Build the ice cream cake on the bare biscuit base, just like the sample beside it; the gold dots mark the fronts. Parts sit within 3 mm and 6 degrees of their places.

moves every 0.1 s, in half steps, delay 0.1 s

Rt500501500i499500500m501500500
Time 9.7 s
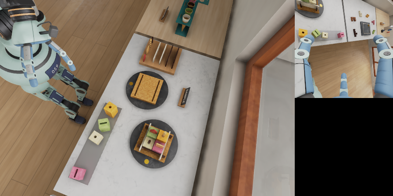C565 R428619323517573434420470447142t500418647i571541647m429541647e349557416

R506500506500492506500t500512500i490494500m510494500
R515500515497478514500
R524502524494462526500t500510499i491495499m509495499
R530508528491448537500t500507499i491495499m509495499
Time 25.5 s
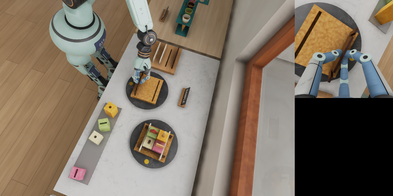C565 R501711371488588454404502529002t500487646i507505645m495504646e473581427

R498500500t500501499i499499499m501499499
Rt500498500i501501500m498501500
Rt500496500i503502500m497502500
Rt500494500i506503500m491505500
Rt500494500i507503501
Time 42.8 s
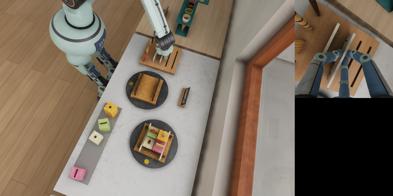C565 R539715425514589543595500467003t500489647i507506646m493506646e483591426

R500494500
R500488500
R500476500i492491494m508491494
R500466500
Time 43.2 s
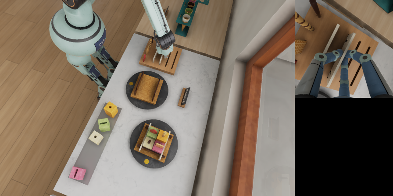C565 R539713426514589543595501467003t500489647i506506646m494506646e483590427

R500462500
R500464500
R500476498i492490494
hold
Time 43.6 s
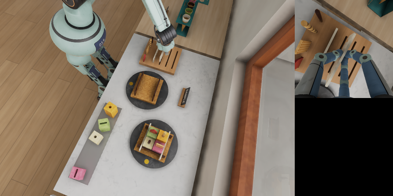C565 R539705425514589543595500467003t500489647i506505646m493505646e479585429

Ri493490494m507491495
Ri490492493m510493493
R500498498
R493488481500508500500
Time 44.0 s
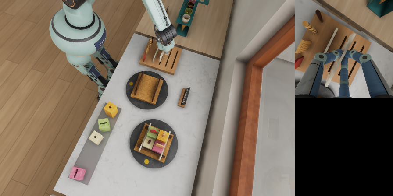C565 R539705425514589543595500467002t500488647i506505646m494505646e479585429

R485478457500518500500
R473472428500534500500
R464472407502548502500
R461474401502556502500
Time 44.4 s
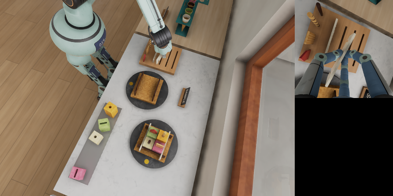C565 R535700414522589539587501450002t500489647i506505646m494506645e474582426

R461478397500560504500
R463482399500562504500
R463484401502562502500
R463486401502562502500
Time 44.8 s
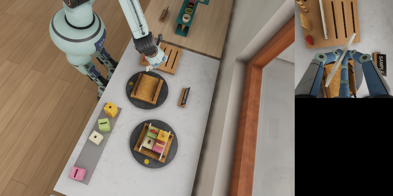C565 R526696391536589527555503417002t500489647i506505646m494506645e465578421

R463488399502564502500
R465492403502564502500
R465494403500564502500
R464500405500564502500
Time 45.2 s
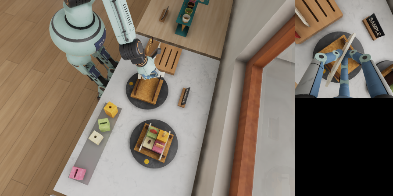C565 R518693369544589509510506401002t500489647i506505646m494506645e458577417

R468508414502558500500
R478520438500542500500m509492494
R488528467500522500500
R497520490500510500500
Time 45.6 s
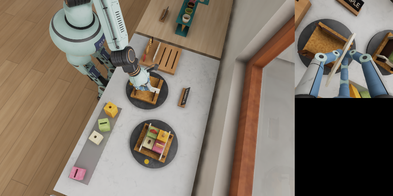C565 R512696352544589494473507404002t500489647i506505646m494506645e456578412

R500506498
hold
hold
R500510500
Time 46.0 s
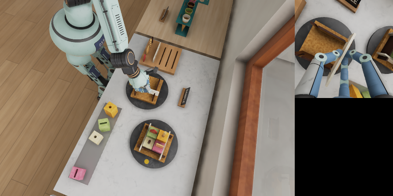C565 R511698352544589493471507405002t500489647i506505646m494506645e456580411

R498522502
R498528502
R500526500
R500520500
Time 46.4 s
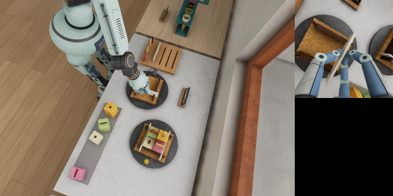C565 R511703352544589493471507405002t500489647i506505646m494506645e458582408

R500514500
R500510500
R500508500
R500508500
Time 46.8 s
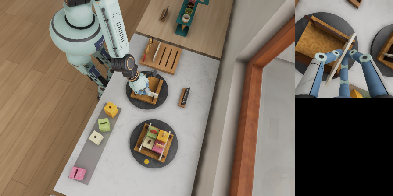C565 R511706352544589493471507405002t500489647i506505646m494506645e459583407

R500508500
hold
R500502500
hold
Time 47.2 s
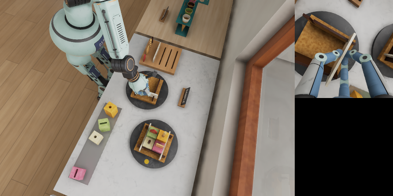C565 R511707352544589493471507405002t500489647i506505646m494506645e459584407

hold
R500506500
R500514502502498498500
R500516500
R500514500500500500500
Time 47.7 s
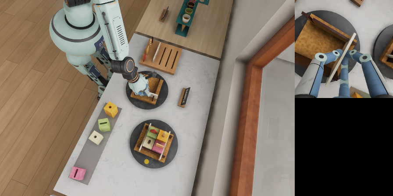C565 R511709352545589494472508404002t500489647i506505646m494506645e459585406

R500510500i490491493m508491494
R500506500
hold
Ri490492493m510492494
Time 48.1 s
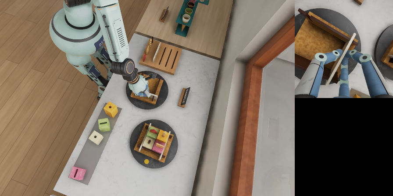C565 R511711352545589494471508404002t500489647i506505646m494505645e460586404

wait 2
Rt500506497i495496497m505496497
Rt500499500i499500500m500500499
Rt500498500i502501500m498501500
Rt500496500i504502500m496502500
Rt500493499i508504500m492503500
Ri508503501m492503501
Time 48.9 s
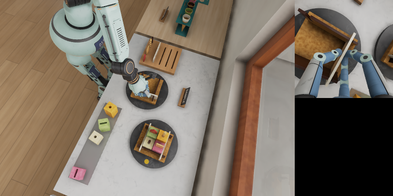C565 R511711352545589494471508404007t500486648i508507646m492507646e460586404

Rt500497499
hold
Ri502500500
Rm499500500
hold
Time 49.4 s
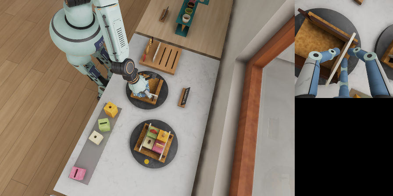C565 R511711352545589494471508404022t500480647i516509647m484510647e460586404

R498500498
R498486498
R500462500
R503452514502496498500
R507460539506490498500
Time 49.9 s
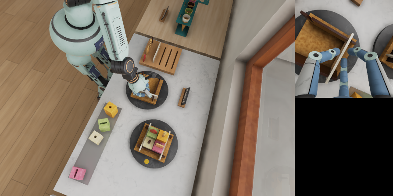C565 R511707351545589494471508404022t500480647i516509647m484510647e459584406

R515474569512484499500
R521484600516476497500
R524492616520472497500
R526496622522470502500
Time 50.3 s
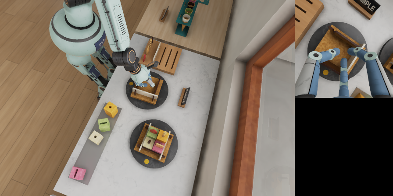C565 R514700366546588506483515403022t500480647i516509647m484510647e458579413

R526500620522472504500
R526502620522472506500
R526504622522470508500
R526506622519470511500
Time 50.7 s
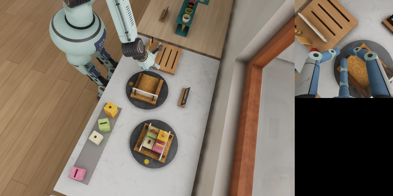C565 R521700396539586531505532405022t500480647i516509647m484510647e464578420

R528508620517472513500
R528510618515474513500
R523514606513478513500
R516516581509484509500
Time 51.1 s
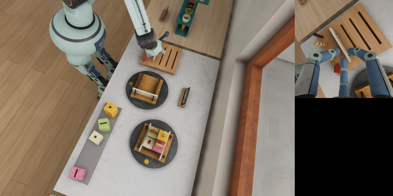C565 R526702420525585546519543412022t500480647i516509647m484510647e470579425

R511514549504492504500
R505506518
R500502502502500500500
hold
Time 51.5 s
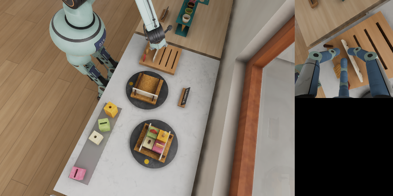C565 R528704432517584551523547415022t500480647i516509647m484510647e474581429

hold
hold
R500514500
R502530500
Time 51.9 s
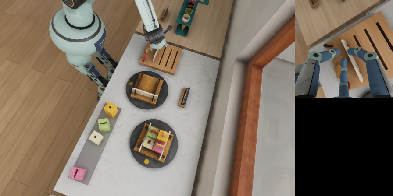C565 R528705432517584552523547415022t500480647i516509647m484510647e475582428

R502540500
R500542500
R500534500
R500524500
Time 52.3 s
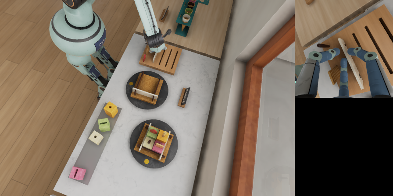C565 R528713432517584552523548415022t500480647i516509647m484510647e480587425

R500512500
hold
hold
Rt500505500i495497500m504497500
hold
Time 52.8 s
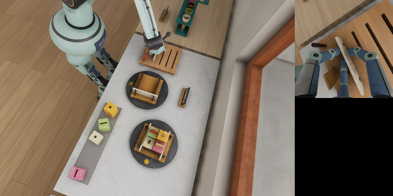C565 R528715432517584552523548415022t500480647i516509647m484510647e480588425

Rt500505500m504497500
Rt500505500i495497500m505497500
Rt500505500i495497500m505498500
Rt500505500i499500500m505498500
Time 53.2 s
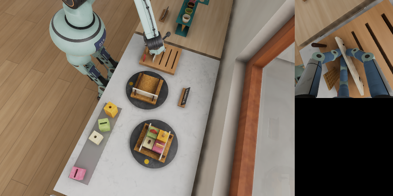C565 R528715432517584552523547415011t500486647i512507647m488506647e480588425

Rt500506500m501500500
Rt500502499i495497498m503499499
Rt500504497i489494495m507496496
Rt500507495i484491491m512494493
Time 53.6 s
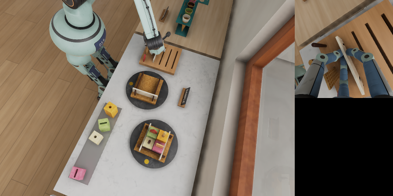C565 R528715432517584552523547415006t500490647i512507648m491505647e480588425

Rt500509495i483491490m513494492
R500494500i483491490m511497494
R500486500i485491491
R500476500m510498495
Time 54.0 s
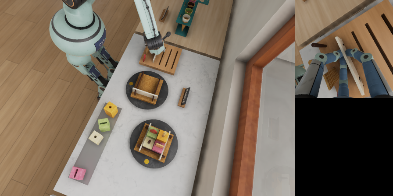C565 R529715432518584552523547415003t500491646i511506647m493502645e480588425

R500468500i485490491
R500460500
R500462500
R500476500m511499495
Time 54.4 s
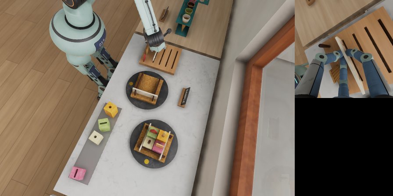C565 R529707432518584551523547415002t500491646i511506647m493502645e476583428

hold
hold
hold
R497492480500510500500i485489491m511500495
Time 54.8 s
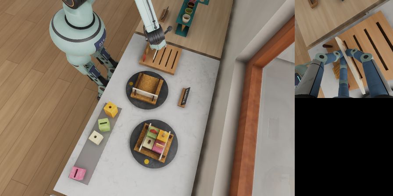C565 R529705432517584552523547415002t500491646i511506647m493502645e475582428

R493482455498524500500
R491476431498544498500
R490474419498560498500
R488476413496570498500
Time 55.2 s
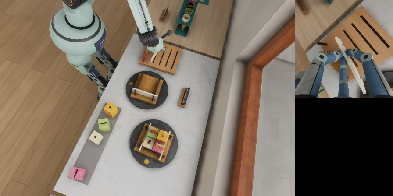C565 R527701418533584543497547412002t500492646i511506648m493503645e468578426

R488480413494576498500t501507496i484489490m510501496
R488484417494578498500
R490486419494576498500t500508496i484491491m510495494
R491488421494576500500
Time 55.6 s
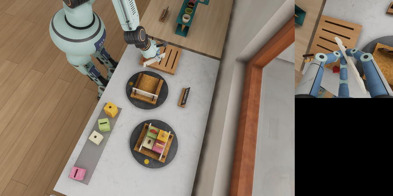C565 R525697399552584515449544426002t500492646i511506648m493503646e460572427

R493490423494576502500
R493494423492576501500
R495498429492572501500
R495512452496552502500
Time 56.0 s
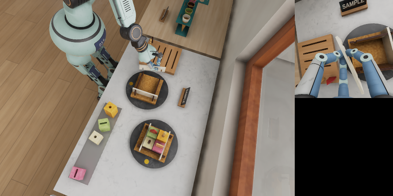C565 R523695381551584482417542463002t500492646i510507648m493502645e458571429

R498522474498530502500i486490491m511497493
R501516488
R500504496498504500500
hold
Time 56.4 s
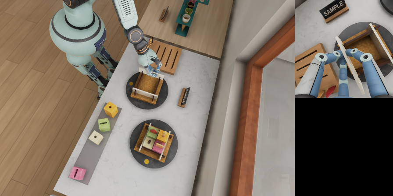C565 R522699377547585474412541474002t500492646i510506648m493502645e460572428

hold
R504502500496498502500
R506504500492496503500m511498494
R504510500
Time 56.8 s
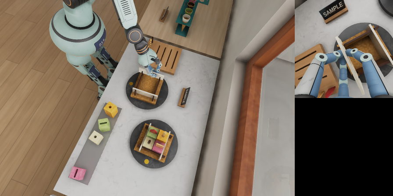C565 R523699377546584472412540473002t500492646i510506648m493502645e461573428

R500516500
R498522500
R500524500
R500520500
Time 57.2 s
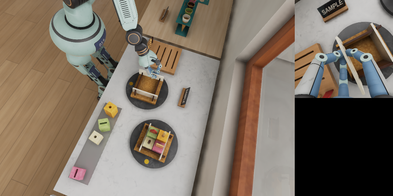C565 R523703377546584472412539471002t500492646i510506648m493502645e463574427

R500514500
R498510500
R500508500
R500508500t500508495i486489491m511499495
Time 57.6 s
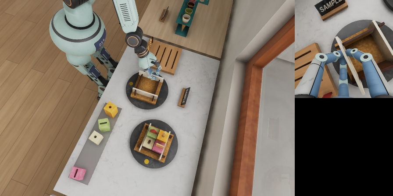C565 R523706377546584471412539471002t500492646i510506648m493502645e465577425

R500508500
R500506500
hold
hold
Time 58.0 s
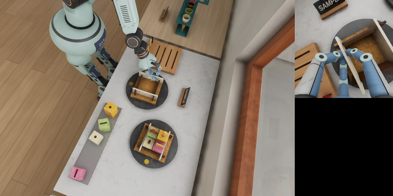C565 R523707377546584471412539472002t500492645i511506648m493502645e466577424

hold
R500508500502500502500
R502514500
R502516500502502502500
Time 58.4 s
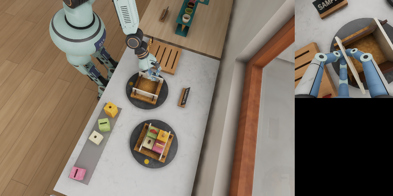C565 R523708377545585472412538472002t500492645i511506648m493502645e466578424

R502512500
R500510500
R500506500
R500504500
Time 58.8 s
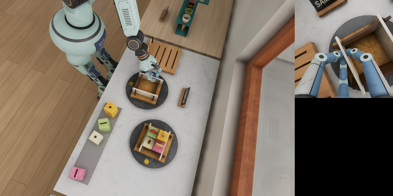C565 R523711377545585472411538473002t500492645i511506648m493502645e468580422

hold
hold
Rt500504498i493494496m506500498
Rt500501500i499500500m500500501
Rt500498500i502501500m498501500
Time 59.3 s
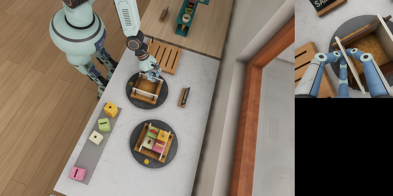C565 R523711377545585472411538473003t500491645i511506648m493502645e468580422

Rt500496500i503502500m496502500
Rt500491500i506503499m492505500
Rt500490501i506503499m491507501
Rt500494501i503502499m494505501
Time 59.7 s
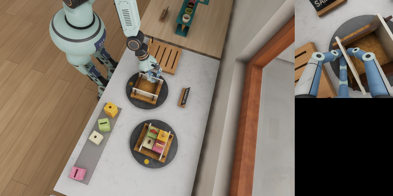C565 R523711377545585472411538473014t500485646i515509647m488505645e468580422

Rm497503501
hold
Ri499499500
R500498502
hold
R500492502
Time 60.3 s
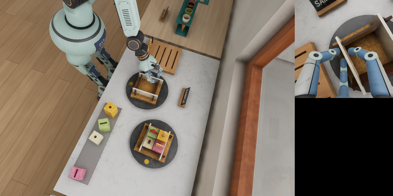C565 R523711377545585472411538473022t500481647i517510647m484509647e468580422

R500482500
R500470500
R500460500
R500466500
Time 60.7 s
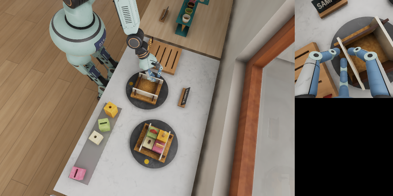C565 R523707377545585472411538473022t500481647i516509647m484509647e466577424

hold
hold
hold
hold
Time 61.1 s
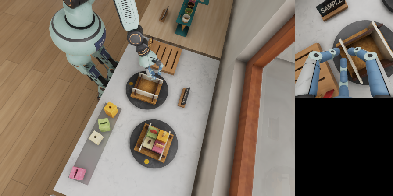C565 R523703377545585472411538473022t500481647i516509647m484509647e464575426

R493480491494494500500t500488500i510506500m490506500
R481462479488486501500t500477500i520512500m480512500
R467454462478470506500
R456454447467454514500
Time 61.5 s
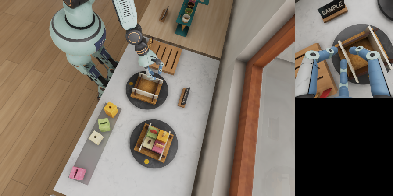C565 R520698374546584470414535463050t500465647i528516647m472516647e459571428

R452462441463444519500
R452472441462440523500
R452478441462440525500
R452480441464438528500
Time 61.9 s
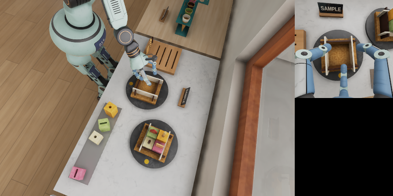C565 R511690363547582468431511429067t500458647i536521647m464521647e453569427

R454484443466438530500
R456490445466438532500
R458492445468438534500
R458492447470440534500
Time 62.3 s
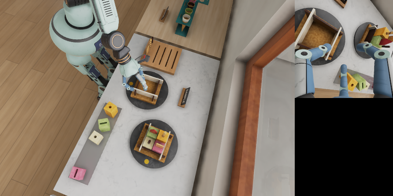C565 R499687349543584467479474406068t500458647i536521647m464521647e448569422

R457494449469440536500
R457496449471438538500
R459496449473438538500
R460498447475438540500
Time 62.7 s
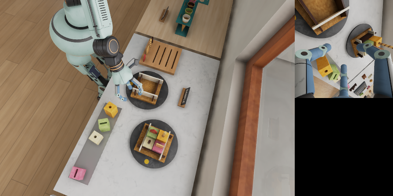C565 R491686339536587467526457414068t500458647i536521647m464521647e447571419

R459500449477438543500
R459502449479438545500
R461504451481438545500
R461502451481440545500
